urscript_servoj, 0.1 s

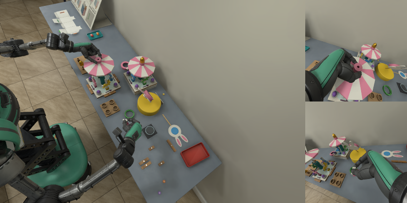R joints 18 45 11 101 89 -71 21, 519 -284 187, -2 80 -60, 100 2 -1, 0, tips 16 39 124, 17 55 125, 6 45 62, -10 42 56, -22 42 51. L joints 38 43 -28 128 28 -70 98, 544 102 233, 38 -68 -62, -87 -49 0, 14, tips 15 -27 124, 15 -66 125, 7 -45 63, -10 -42 56, -22 -42 51. Torso joints 228. Base. Camera 374 -568 950, 36 36 -86, 84 -53 13
servoj([0.3180, 0.7879, 0.1909, 1.7700, 1.5557, -1.2457, 0.3750]) # right
rq_move(255) # right
set_thumb([0.016, 0.039, 0.124]) # right
set_index([0.017, 0.055, 0.125]) # right
set_middle([0.006, 0.045, 0.062]) # right
set_ring([-0.010, 0.042, 0.056]) # right
set_little([-0.022, 0.042, 0.051]) # right
servoj([0.6673, 0.7550, -0.4936, 2.2425, 0.4948, -1.2300, 1.7075]) # left
rq_move(218) # left
set_thumb([0.015, -0.027, 0.124]) # left
set_index([0.015, -0.066, 0.125]) # left
set_middle([0.007, -0.045, 0.063]) # left
set_ring([-0.010, -0.042, 0.056]) # left
set_little([-0.022, -0.042, 0.051]) # left
set_torso([0.228])
set_base([0.000, 0.000, 0.0000])

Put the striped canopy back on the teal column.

set_thumb([0.017, 0.050, 0.121]) # right
set_index([0.018, 0.044, 0.121]) # right
set_ring([-0.010, 0.043, 0.056]) # right
servoj([0.6553, 0.7558, -0.4977, 2.2404, 0.4825, -1.2191, 1.7071]) # left
rq_move(254) # left
set_thumb([0.017, -0.046, 0.118]) # left
set_index([0.018, -0.047, 0.119]) # left
set_base([0.000, 0.000, -0.0001])
